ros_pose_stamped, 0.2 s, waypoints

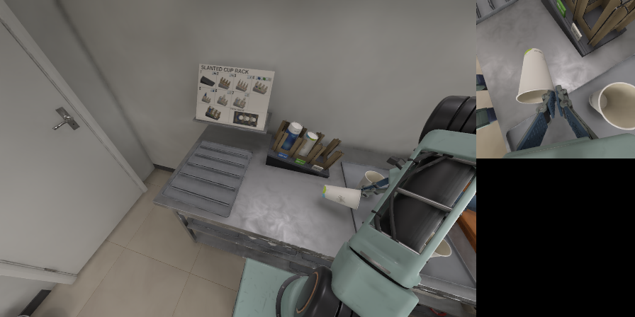R 490 -237 978, 10 45 -89, 96 -27 -2, 5. Base. Head 17 47. Camera -4 158 1570, 65 20 -73, 29 -96 0
pose: {position: {x: 0.4898, y: -0.2367, z: 0.9777}, orientation: {x: -0.775, y: -0.586, z: -0.182, w: 0.152}}
gripper: {position: 0.0048}
base: {forward: 0.0000, left: 0.0000, turn_left: 0.000}
head: {pan: 0.297, tilt: 0.819}

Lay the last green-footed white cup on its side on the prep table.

pose: {position: {x: 0.5040, y: -0.1944, z: 0.9168}, orientation: {x: -0.754, y: -0.581, z: -0.241, w: 0.189}}
gripper: {position: 0.0003}
base: {forward: -0.0006, left: 0.0002, turn_left: 0.000}
